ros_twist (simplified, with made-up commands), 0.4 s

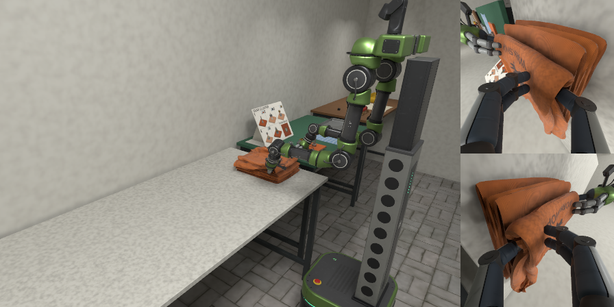R 519 -90 890, 27 81 -52, -23 58 78, 20, tips 0 -19 145, 12 18 146, -12 19 146. L 519 115 892, 30 -79 -53, 16 59 -79, 23, tips 0 21 146, 12 -19 147, -12 -19 146. Base. Camera -377 1723 1670, 57 -74 -36, -79 -62 3

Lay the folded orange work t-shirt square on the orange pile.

right_twist: {linear: {x: -0.006, y: -0.002, z: 0.001}, angular: {x: -0.01, y: 0.50, z: -0.05}}
right_gripper: {position: 0.025}
right_thumb: {thumb_x: 0.000, thumb_y: -0.002, thumb_z: 0.001}
right_index: {index_x: 0.000, index_y: 0.000, index_z: 0.000}
right_middle: {middle_x: 0.000, middle_y: 0.000, middle_z: 0.000}
left_twist: {linear: {x: -0.006, y: 0.002, z: -0.001}, angular: {x: -0.02, y: 0.51, z: 0.04}}
left_gripper: {position: 0.026}
left_thumb: {thumb_x: 0.000, thumb_y: 0.000, thumb_z: 0.000}
left_index: {index_x: 0.000, index_y: 0.000, index_z: 0.000}
left_middle: {middle_x: 0.000, middle_y: 0.000, middle_z: 0.000}
cmd_vel: {linear: {x: 0.000, y: 0.000}, angular: {z: 0.000}}
